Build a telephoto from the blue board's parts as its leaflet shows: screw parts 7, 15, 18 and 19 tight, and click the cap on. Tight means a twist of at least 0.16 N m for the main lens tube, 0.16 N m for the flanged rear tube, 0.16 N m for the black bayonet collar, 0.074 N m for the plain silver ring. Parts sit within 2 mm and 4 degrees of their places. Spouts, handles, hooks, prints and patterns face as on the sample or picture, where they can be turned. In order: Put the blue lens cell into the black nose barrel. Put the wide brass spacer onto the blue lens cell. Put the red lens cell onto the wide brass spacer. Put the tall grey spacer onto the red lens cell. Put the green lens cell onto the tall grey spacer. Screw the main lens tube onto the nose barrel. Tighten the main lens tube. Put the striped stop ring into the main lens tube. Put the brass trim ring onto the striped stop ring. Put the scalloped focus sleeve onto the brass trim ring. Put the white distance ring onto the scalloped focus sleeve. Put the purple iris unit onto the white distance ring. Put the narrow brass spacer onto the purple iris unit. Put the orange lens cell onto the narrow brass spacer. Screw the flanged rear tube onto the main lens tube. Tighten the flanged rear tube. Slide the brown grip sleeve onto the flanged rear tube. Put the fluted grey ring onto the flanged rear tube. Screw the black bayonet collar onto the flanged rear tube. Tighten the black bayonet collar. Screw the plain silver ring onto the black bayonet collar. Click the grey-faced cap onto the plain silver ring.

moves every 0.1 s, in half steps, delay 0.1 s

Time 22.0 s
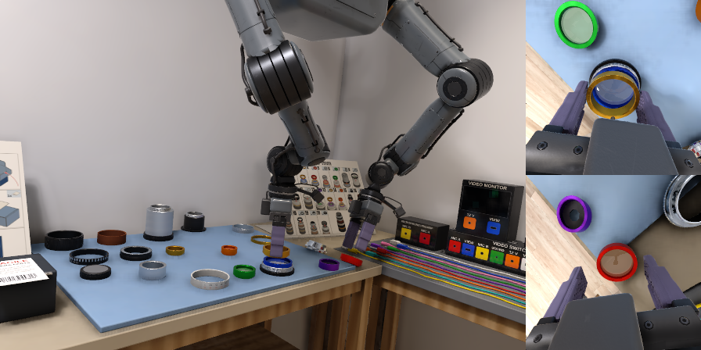C505 R565573528471592474483522596077e609461494 L512572496500600500504500600065e499479423

hold
hold
hold
R501510502506486501500 L499504498
R501522502511474501500 L499510498
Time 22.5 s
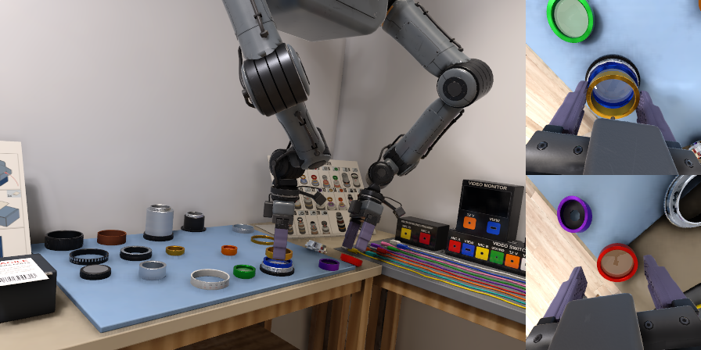C505 R565574528472592474479520596077e610461495 L513573496501600500504500600065e499479423

R499528498508482501500 L500512500
R496532495503494500500 L502512499500500500513
R494528495 L500508500
R495518496 L500504500
R500508497
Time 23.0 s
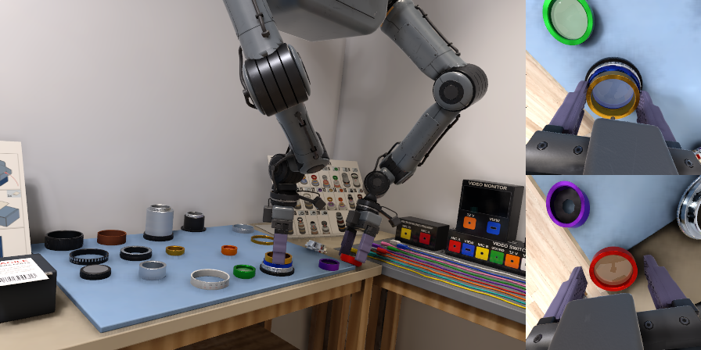C505 R564581527473593475471517594077e608464497 L513575496500600500504500600068e500479424

R500504500
hold
R499500498500500500470
hold
R500500500
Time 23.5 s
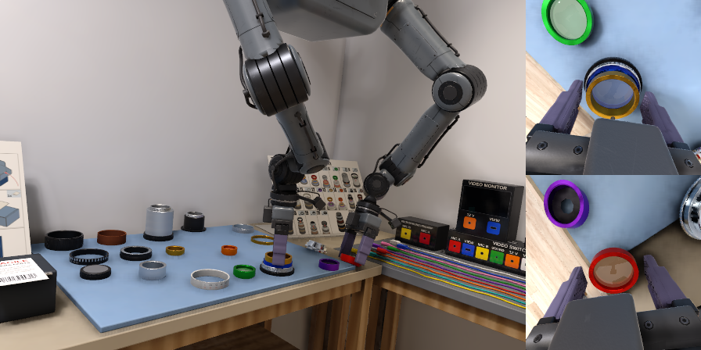C505 R564582527473593475471517594077e608464497 L513575496500600500504500600078e500479424

hold
hold
hold
hold
hold
R492486496503500498500 L499484498500508500500
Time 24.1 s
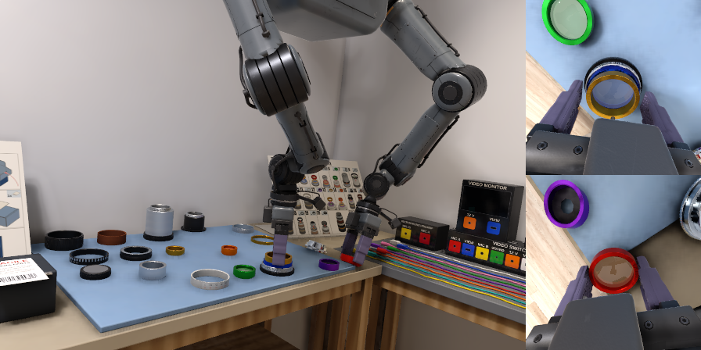C505 R564582527473593475471517594060e608464497 L513575496500600500504500600078e500479424

R481470489505502494500 L492470496500514500500
R458460472509502488500 L462466484498520501500
R434458460513502487500e481474429 L431470473498528501500
R416462451513502487500 L408478463500530500500
R415468449512502486500 L403488456500530500494
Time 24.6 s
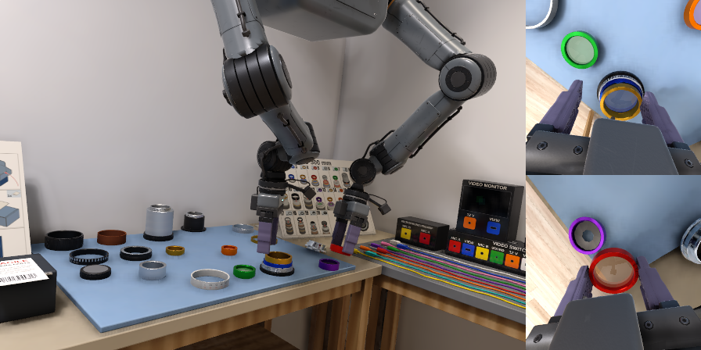C505 R551572519482597484474511596060e605458482 L499567491500600500525500597078e488481415

R419474454512502486500 L408496460500528500500e441494440
R422480454513502487500 L411500463500526500500
R423484456513502487500e505524536 L412502464500524500500
R427488455513502487500e499550567 L417504465500524500500
R429492457511500489500 L416506466500526500500
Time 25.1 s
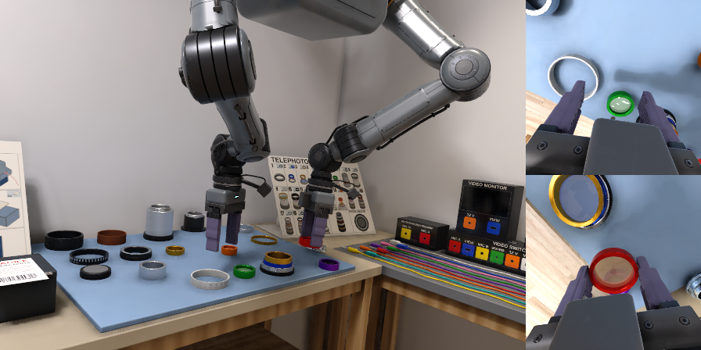C505 R529566506494600496476503597060e603462486 L475567480500600500549500587072e478478400

R424498450507500489500 L407510461500528500500
R425504452504502492500 L401512457500528500500
R446514466 L404514458501530502500
R471518482502500499500 L416516464503528500500
R489510493 L439516474500520500500
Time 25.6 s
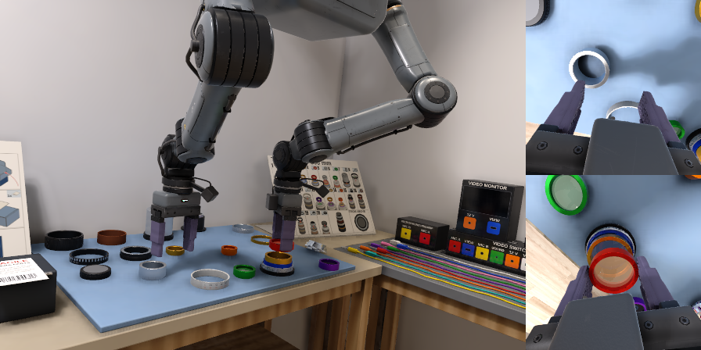C505 R513569496500600500476500597060e588475491 L449570469500600500570500571072e485474397

L464514483500514500500
L482508493
hold
hold
hold
R500506500 L500508500
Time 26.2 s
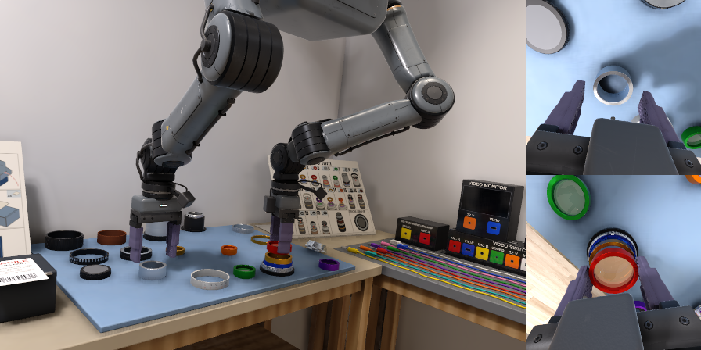C505 R513569496500600500476500597060e588475491 L444572467500600500575500566072e486475399

R500512497 L500516500
R500514497 L500524500
R502512499500500500513 L500530500
R500508500 L500526503
L501518502
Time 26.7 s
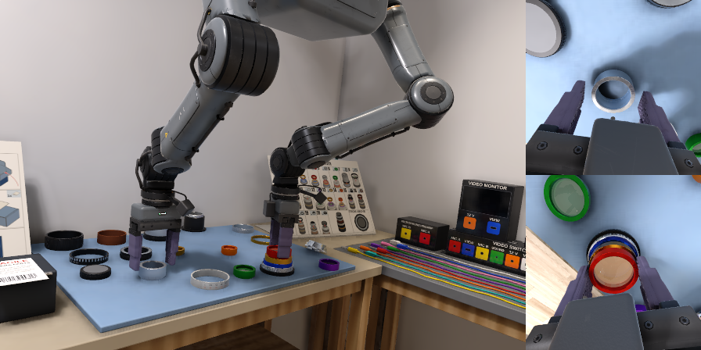C505 R513572496500600500476500597060e587475490 L444578467500600500575500567072e484477401

hold
L500502500
hold
L500500500500500500470
L500502500
hold
